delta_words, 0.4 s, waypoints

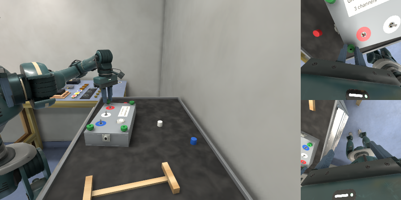R -386 156 313, 0 100 0, -71 0 -70, 110. L -205 291 726, 1 100 0, -55 0 -84, 23. Base. Camera 1457, 1 37 93, 100 -3 0

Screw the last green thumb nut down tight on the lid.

R right 0 L down 1 near 1 cw 2 close 12 B500500500
